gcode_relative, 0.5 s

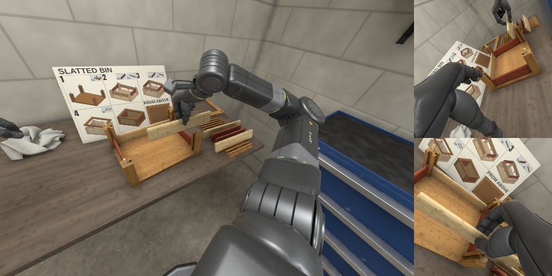R 408 -382 189, 0 -1 -100, 97 -26 0, 3, tips 15 38 124, 23 56 125, 6 56 126, -10 42 56, -22 42 51. L 578 21 213, 1 -35 -94, -2 94 -35, 96, tips 15 12 123, 21 -106 124, 4 -106 125, -13 -107 122, -28 -104 102. Base. Head -54 36. Camera 124 -74 476, 37 -66 -65, -80 -58 13

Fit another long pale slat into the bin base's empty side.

T1 G91 G1 X3.3 Y64.9 Z-17.9 A0.1 B-0.2 C1.3 S0.0
T1 M100 (ring) 0.5 1.6 -1.8
T2 G91 G1 X0.3 Y0.4 Z-0.1
